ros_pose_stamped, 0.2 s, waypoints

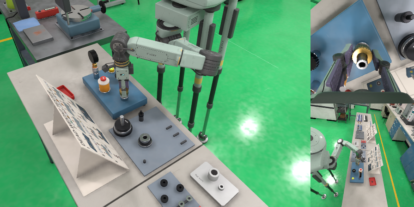R 584 36 98, 0 0 -100, 69 73 0, 40. Base. Camera 1191 739 908, -55 -46 -70, -66 75 2
pose: {position: {x: 0.5837, y: 0.0357, z: 0.0979}, orientation: {x: 0.371, y: 0.929, z: 0.001, w: 0.000}}
gripper: {position: 0.0405}
base: {forward: 0.0000, left: 0.0000, turn_left: 0.000}

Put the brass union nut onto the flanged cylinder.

pose: {position: {x: 0.5839, y: 0.0348, z: 0.0969}, orientation: {x: 0.581, y: 0.814, z: 0.001, w: 0.000}}
gripper: {position: 0.0301}
base: {forward: -0.0002, left: -0.0002, turn_left: 0.000}
